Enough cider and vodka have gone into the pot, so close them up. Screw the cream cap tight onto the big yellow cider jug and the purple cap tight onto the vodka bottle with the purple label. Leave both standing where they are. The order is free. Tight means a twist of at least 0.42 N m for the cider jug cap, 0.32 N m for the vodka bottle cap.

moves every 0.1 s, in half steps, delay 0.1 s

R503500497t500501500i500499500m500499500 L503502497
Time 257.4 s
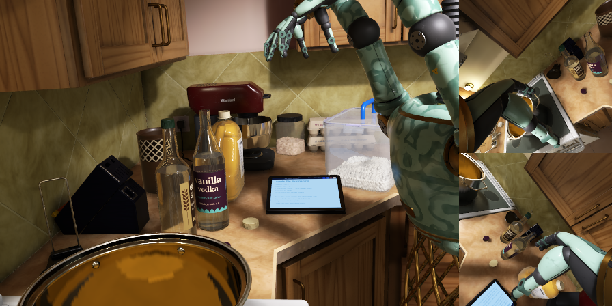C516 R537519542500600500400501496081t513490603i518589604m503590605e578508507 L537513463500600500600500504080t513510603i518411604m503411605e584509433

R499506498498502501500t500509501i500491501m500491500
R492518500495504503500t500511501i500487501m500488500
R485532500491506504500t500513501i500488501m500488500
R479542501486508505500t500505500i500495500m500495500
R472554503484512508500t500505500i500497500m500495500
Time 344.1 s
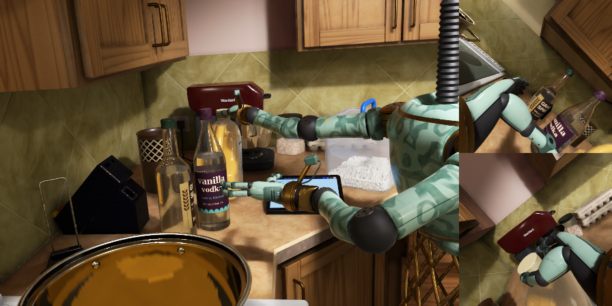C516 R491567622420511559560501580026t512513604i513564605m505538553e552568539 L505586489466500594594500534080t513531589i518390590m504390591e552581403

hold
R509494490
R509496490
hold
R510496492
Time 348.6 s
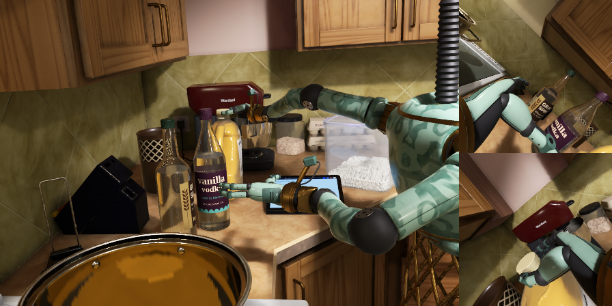C516 R492567622407511534534499594027t513512605i513568605m505536562e553549540 L504586488465500594594500535080t513531589i518390590m504390591e552582403

R508496494500522502500t500504500
R513494497501518504500t500502499i500496500
R515492500501516504500t500506499i500492499m500500498
R503496488499514504500t502512499i501488499m500500497
R498500483498522501500t502512499
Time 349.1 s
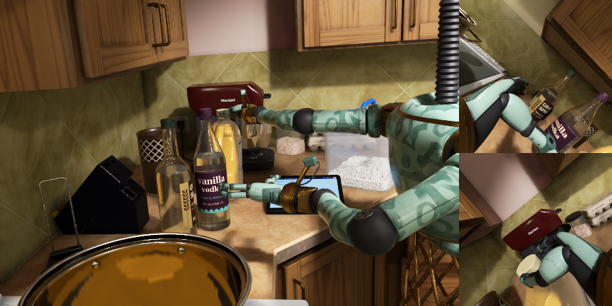C516 R491567622414511549549500587025t511513604i513565605m505536561e549566535 L504586488466500594594500534080t513531589i518390590m504390591e552582403

R504498484500526502500t502512499i501489499m500500497
R509498490503516503500t501510498m500500497
hold
Rm500500497
R508496494
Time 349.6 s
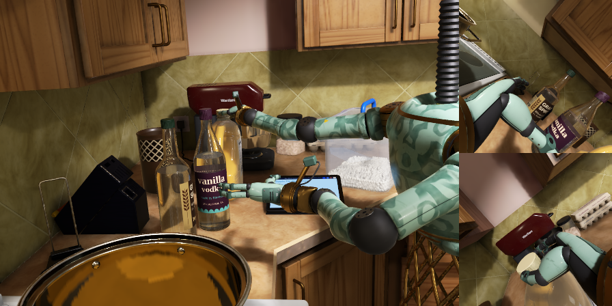C516 R491567621420510559559500580023t512515604i513565605m505536557e551569537 L504586488466500594594500534080t513531589i518390590m504390591e552582403

L504498499
R508496494t500509499m500500498
Rt500505499i500494499m500500499
Rt500501500i500499500m500500501
Rt500499500i500501500
Rt500497500i500502500m500500501
Rt501496500i501503500
Rt501492500i501507500m500500501
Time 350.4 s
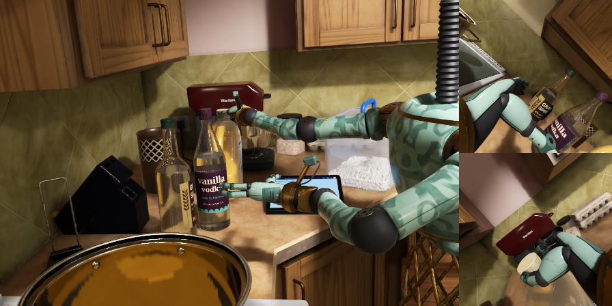C516 R491567621420510559559500580026t511513604i513567605m505536556e551569537 L504586488465500594594500535080t513531589i518390590m504390591e552581403

Rt501492500i500508500m500500504
Ri500505500m500500505
Ri499501500m500500505
hold
hold
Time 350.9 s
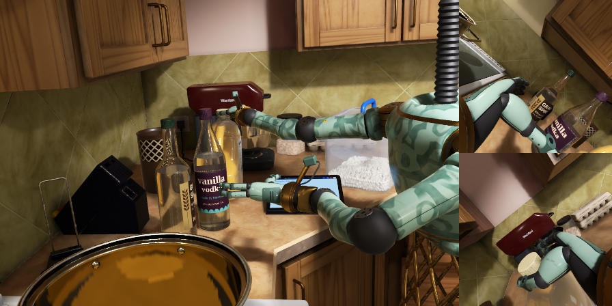C516 R491567621420510559559500580038t512505604i513575606m505536561e551569537 L504586488465500594594500535080t513531589i518390590m504390591e552581403

Rm500500501
R511496490498494500500
R514496493498482500500
R523494500502478500500
R535494509504486499500
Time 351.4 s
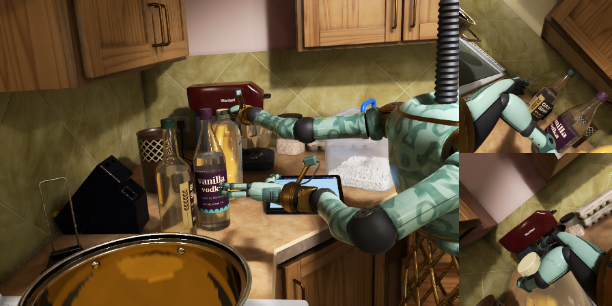C516 R492566621414510550550501586039t513504604i512574606m505536562e548566533 L504586488466500594594500534080t513531589i518390590m504390591e552581403

R523500500500484498500e504424509 Le499498506
R509506490499480498500e514430520
R498508485496472499500
R500500490500470500500
R504498499500468498500
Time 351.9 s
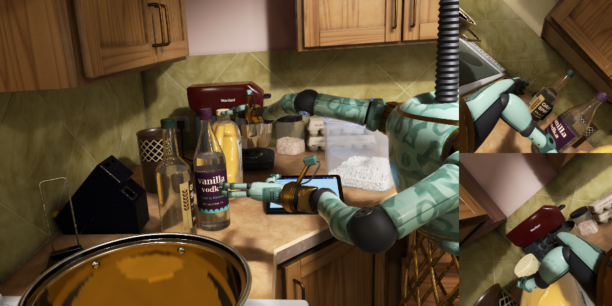C516 R493567621407510536536500593039t513504604i512574606m505536562e551550537 L505586488466500594594500534080t513531589i518390590m504390591e552581403

R504500501500466498500
R502500500500464500500
R496500499500464500500
R500496500502472499500
R506496500502486499500
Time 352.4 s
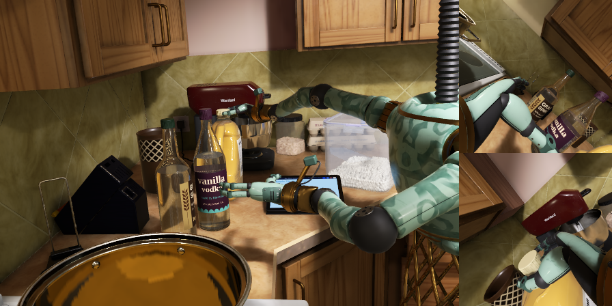C516 R491567622401510503503500600039t513504604i512574606m505536562e565551553 L505586489466500594594500534080t513531589i518390590m504390591e552581403

hold
hold
hold
hold
hold
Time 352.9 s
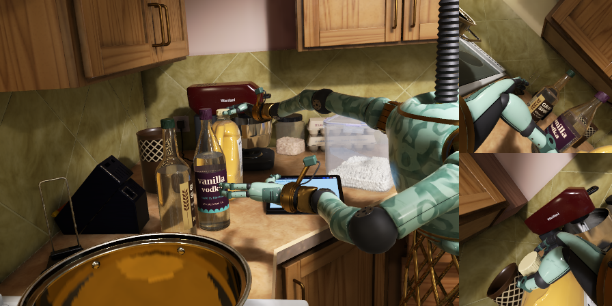C516 R491567623401510501501500600039t513504604i512574606m505536562e566553554 L504586488466500594594500534080t513531589i518390590m504390591e552581403

hold
Re507508506
hold
R507498489e509508506
Re511508507
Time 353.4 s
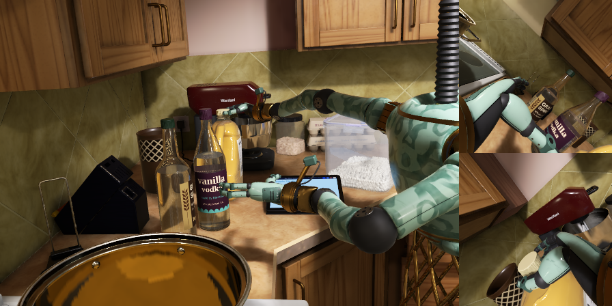C516 R491567623401510502502500600039t513504604i512574606m505536562e568553555 L505586488466500594594500534080t513531589i518390590m504390591e552581403

Rt500506501i500496500
R509496490
R507496487t500505500
R508496485500510500500t500503500i500496500
R506498483500520500500i500501500
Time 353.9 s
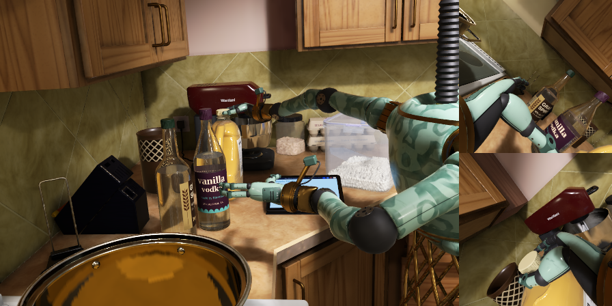C516 R491567622401510505505500600031t513510605i512571606m505536562e569551556 L504586489466500594594500534080t513531589i518390590m504390591e552581403

R506500483500526500500t500503500e475476477
R508498485500530500500t500504500
R507498487500532500500t500504500i500501500
R506498491500534500500t500504500
R506498493500534500500t500504500
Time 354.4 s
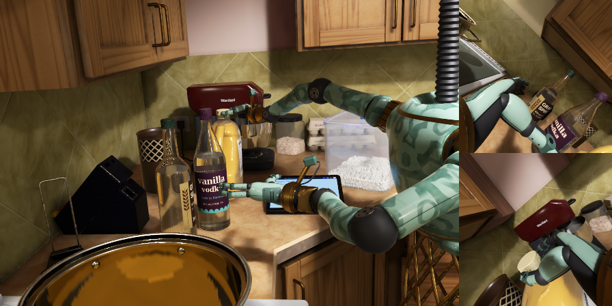C516 R492567621406510532532499595027t513514605i512573606m505536562e559545546 L504586488465500594594500535080t513531589i518390590m504390591e552581403

R506496491500534502500i500501500
R505496489500532502500t500504500
R505498489500532502500t501501500i501498500
R509502490498528501500t501505499i501493500m500500498
R514504493t501509498i501489500m500500497
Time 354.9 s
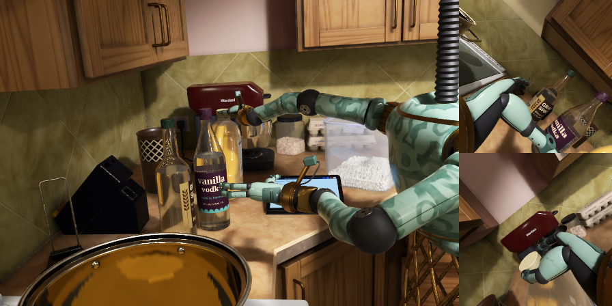C516 R491566621419510558558500582024t513517605i513571606m505536562e553552540 L504586488465500594594500535080t513531589i518390590m504390591e552581403

R514502495500504500500
Rt500512498i500490499m500500497
Rm500500497
Rt500507499i500495500m500500499
Rt500501500i501500500m500500501
Rt500499500i500502500m500500502
Rt500498500i500503500
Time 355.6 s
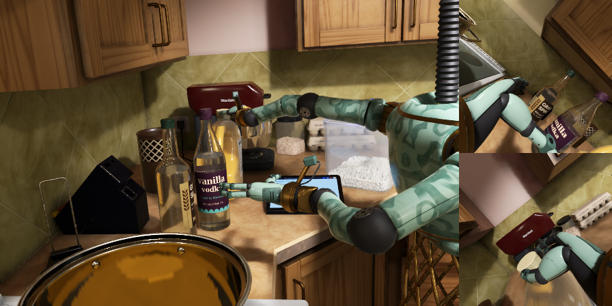C516 R491567621420510559559500581024t514516605i513569606m505536558e553553540 L504586488466500594594500534080t513531589i518390590m504390591e552581403

Rt500497500i500505500
R510498492t499491500i500506500m500500501
Rt499489500i500503500m500500502
Ri499500500m500500502
Rt499496500m500500502
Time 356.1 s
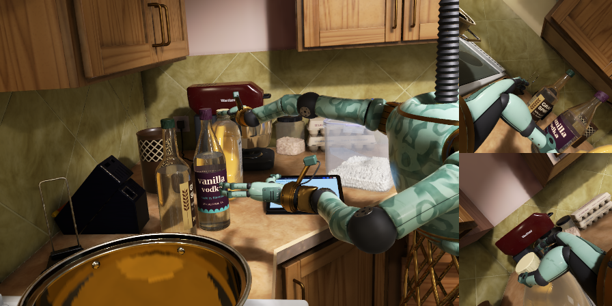C516 R491567621420510559559500580037t513506605i513575606m505536560e553553540 L505586489466500594594500534080t513531589i518390590m504390591e552581403

R508496492
Rt500501500
hold
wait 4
R511498490
hold
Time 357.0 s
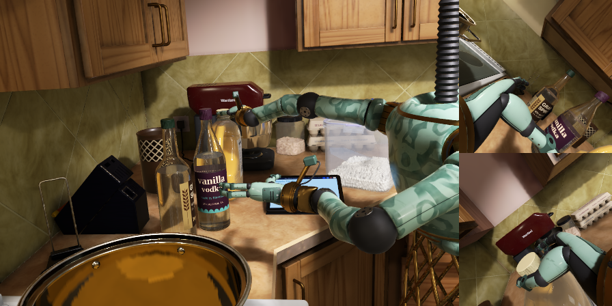C516 R491567621420510559559500580038t513504605i512574606m505536562e553552540 L504586488466500594594500534080t513531589i518390590m504390591e552581403

R509498490500494500500
R512496493502480500500
R517496496502470500500
R521498499498470500500
R518500501498470500500
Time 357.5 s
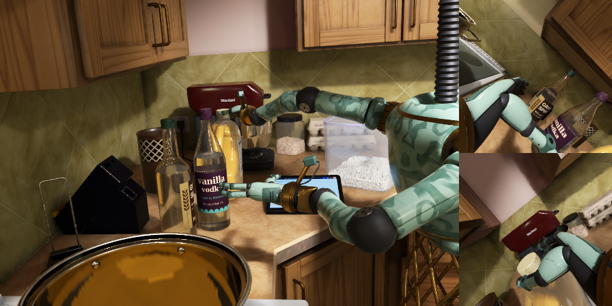C516 R492566621412510546546499589038t513504605i512574606m505536562e553546539 L504586488466500594594500534080t513531589i518390590m504390591e552581403

R512502501500468500500
R506502501500466500500
R504498501500466500500
R500496498500468500500
R497496497502470500500
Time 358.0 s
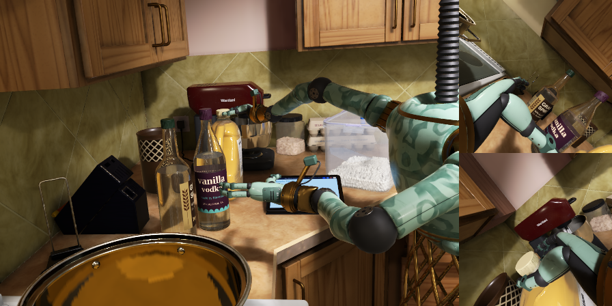C516 R493567621402510517517501599038t513504605i512574606m505536562e566546552 L505586489466500594594500534080t513531589i518390590m504390591e552581403

R499496498502474500500e516552525
R507498498502484499500
R506500493500492498500
hold
R507498487
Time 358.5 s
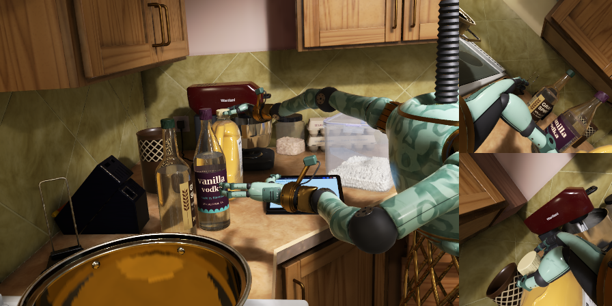C516 R491567623401510501501500600038t513504605i512574606m505536562e569553556 L504586488466500594594500534080t513531589i518390590m504390591e552581403

hold
hold
hold
hold
R508498494t500503500i500498500
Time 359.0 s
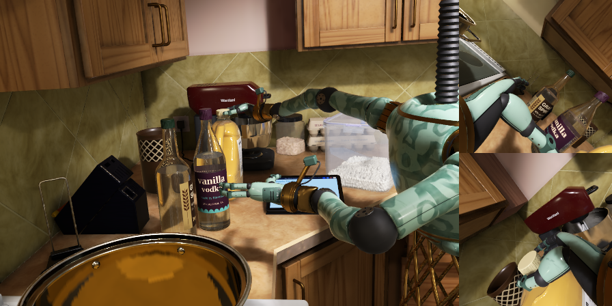C516 R492567622401510501501500600038t513504605i512574606m505536562e569552556 L505586488466500594594500534080t513531589i518390590m504390591e552581403

R508496494502502500500
R507494489502510500500
R506496485500520500500t499503500i500497500
R506500483498526500500
R508500485500530500500t500502500e461484466
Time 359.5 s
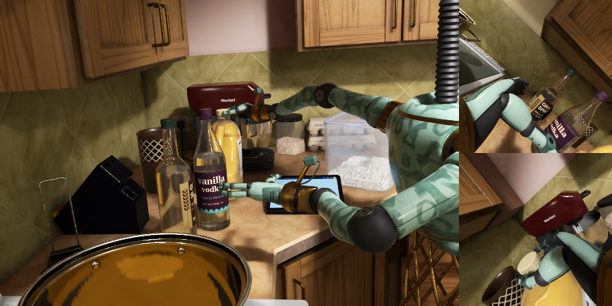C516 R492567622402511514514500599032t512508605i512570606m505536562e566547553 L505586488466500594594500534080t513531589i518390590m504390591e552581403

R507498489500534500500t500503500i500501500
R506498491500534500500i500502500
R506496491501534502500t500503500
R506494491501534502500t500503500e460532461
R505496489500532502500t500504500i500502500e478532482
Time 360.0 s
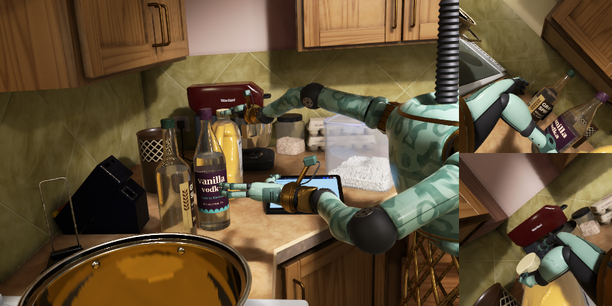C516 R491566622411510544544499590030t513512605i512572606m505536562e554548541 L504586488465500594594500535080t513531589i518390590m504390591e552581403

R505500489500532502500
R511504490498528501500t500504500i500502500
Rt500504500i500503500
R514500495498504500500t500502499i501499500
R512500495t500507499i501494500m500500499
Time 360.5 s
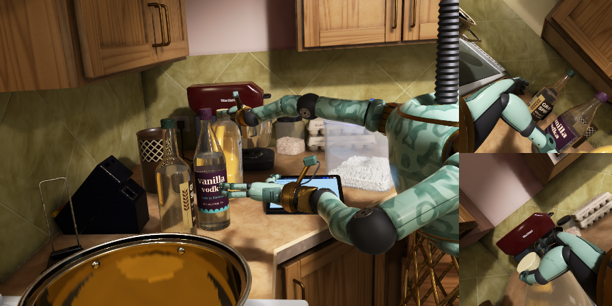C516 R491567621420510559559500581029t513514605i512575606m505536562e553554541 L504586488466500594594500534080t513531589i518390590m504390591e552581403

Rt500511498i501489500m500500497
hold
Rt500512498i500493499
Rt500507499i500496499
Rt500498500i500501500m500500502
Rt499491500i500506500m500500503
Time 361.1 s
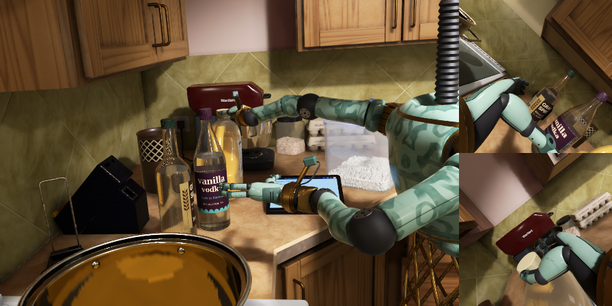C516 R491567621420510559559500581024t514515605i513567605m505536559e553554541 L504586488466500594594500534080t513531589i518390590m504390591e552581403

Rt499490500i500507500
Rt499490500 L503500497
R509498490t499495500
Rt500498500 L501500494
R509496490t500501500
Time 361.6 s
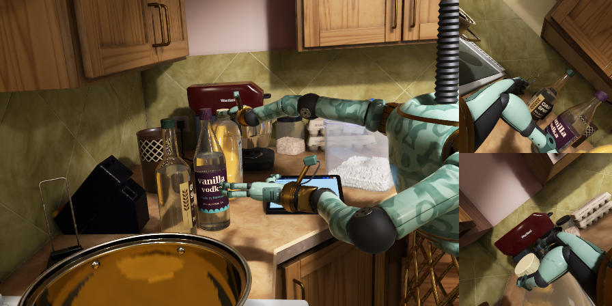C516 R492567622420510559560500580039t513504605i513574605m505536562e553553541 L505586489466500594594500534080t513531589i518390590m504390591e552581403

Rt500501500
R512498493
R512496493502488500500
R514496493502474500500
R518496494500470500500
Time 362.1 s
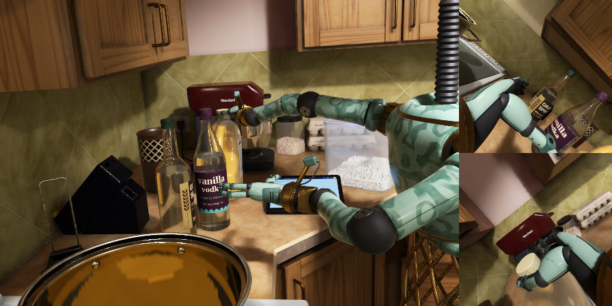C516 R492567621418510556556500583038t513505605i513574605m505536562e553551540 L504586488466500594594500534080t513531589i518390590m504390591e552581403

R519498499500472500500
R516502502498472500500
R512502501498468500500e536492544
R506500501500466500500
R502498500500466500500
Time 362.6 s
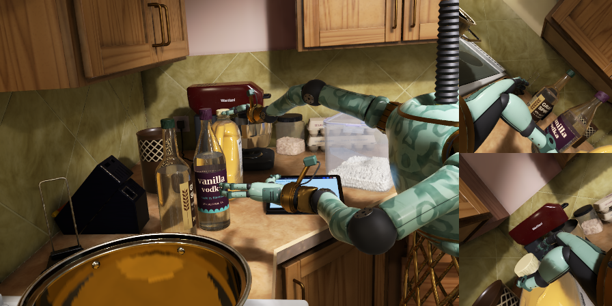C516 R493567622404511527528500596038t513505605i513574605m505536562e561544547 L505586488466500594594500534080t513531589i518390590m504390591e552581403

R499498498502468500500
R497496495502470500500
R500496498502476500500
R507498498502486499500
hold
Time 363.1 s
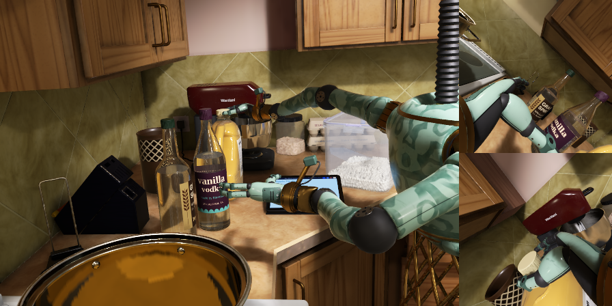C516 R492567623401510503503500600038t513505605i513574605m505536562e569553556 L505586489466500594594500534080t513531589i518390590m504390591e552581403

R507498487
hold
hold
hold
hold
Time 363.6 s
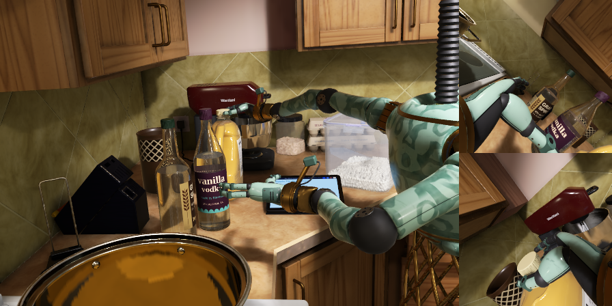C516 R492567623401510501501500600038t513505605i513574605m505536562e569553556 L504586488466500594594500534080t513531589i518390590m504390591e552581403

R504498493t500504500i500495500
R502496492500502500500
R503496488501510502500
R504496484500518502500t500503500i500495500
R506500483499524498500t500503500i500495500
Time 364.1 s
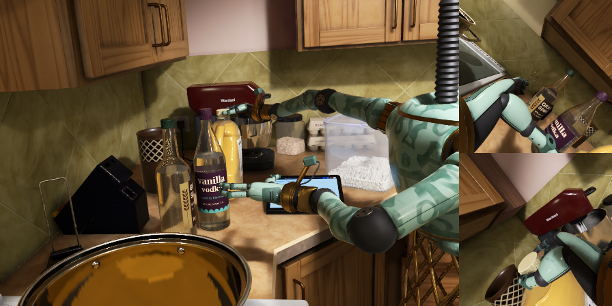C516 R491567623401510508508500600032t513508605i513569605m505536562e568551555 L504586489466500594594500534080t513531589i518390590m504390591e552581403

R508500485500530498500t500503500i500495500
R507498487500534500500t500504500i499500500
R505496487500534500500t500504500
R505496489502534500500t500504500i500502500
R505496489501530502500t500501500
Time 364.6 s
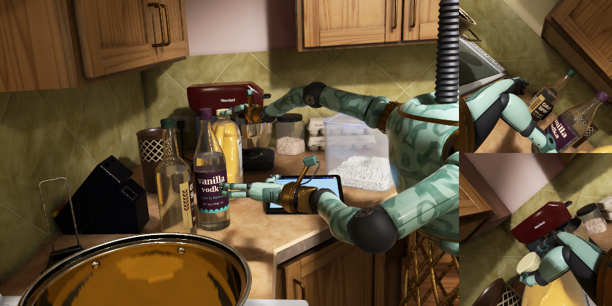C516 R491567622408511538538499593027t512512605i512568605m505536562e555548542 L504586488465500594594500535080t513531589i518390590m504390591e552581403

R503498488499526504500t501503500i501495500
R505500489500528502500t501507499i501490499m500500498
R509502488500530500500t501510498i501487498m500500497 L504498499
R513502491498522500500
Rt500511498i501488498m500500497
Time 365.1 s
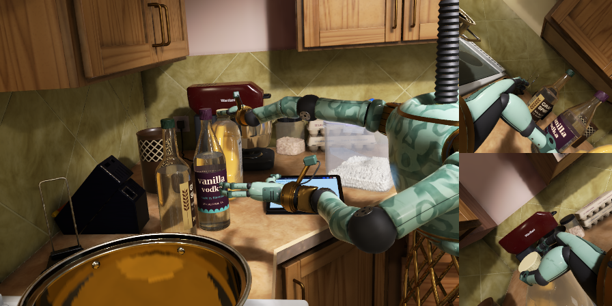C516 R490567622419510558559499581025t514513604i513566605m505536559e553556541 L504586489466500594594500534080t513531589i518390590m504390591e552581403

Rm500500497
R513500491
Rm500500497
hold
Rt499510499i500491499
Rt500504500i500497500m500500501
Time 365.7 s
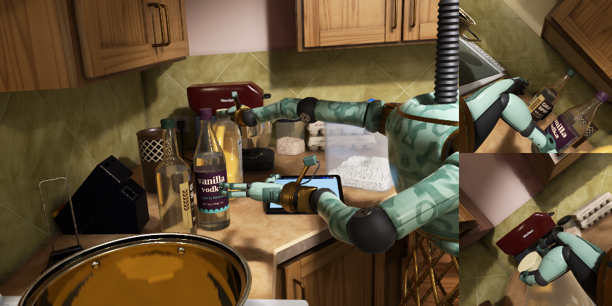C516 R490567622420510559559500581025t514513604i513566605m505536555e553556541 L504586488466500594594500534080t513531589i518390590m504390591e552581403

Rt500499500i500501500
Rt500498500i500502500
Rt500497500i500503500
R513498491t500496500i500504500
Rt500493500i500505500m500500503
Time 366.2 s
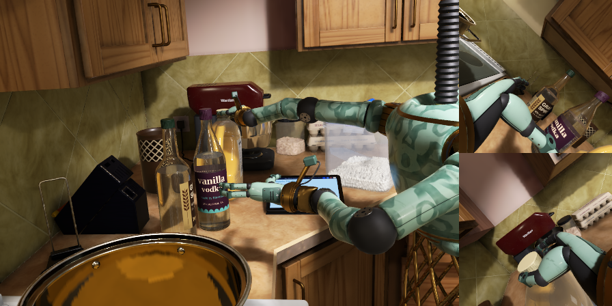C516 R491567622420510559559500581030t514511604i513569605m505536556e553556541 L504586488466500594594500534080t513531589i518390590m504390591e552581403

Rt499495500m500500504
R510498492t499496500m500500505
hold
hold
Rm500500501
